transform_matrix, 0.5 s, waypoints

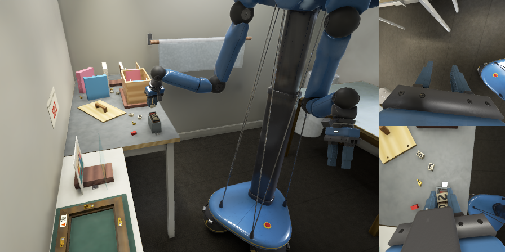R 373 -559 139, -13 -41 -90, -96 28 1, 27. L 381 392 210, 43 25 -87, -46 -77 -45, 44. Base. Camera 1226 433 717, -67 -56 -49, -65 76 2
right matrix: -0.248 -0.960 -0.129 0.373 -0.866 0.280 -0.415 -0.559 0.434 0.009 -0.901 0.139; gripper: 0.027
left matrix: 0.778 -0.458 0.431 0.381 -0.591 -0.766 0.252 0.392 0.215 -0.450 -0.867 0.210; gripper: 0.044
base: 0.000 0.000 0.000

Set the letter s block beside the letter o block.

right matrix: -0.439 -0.871 -0.221 0.381 -0.779 0.491 -0.391 -0.545 0.449 0.000 -0.894 0.120; gripper: 0.000
left matrix: 0.778 -0.458 0.431 0.381 -0.591 -0.767 0.252 0.392 0.215 -0.450 -0.867 0.210
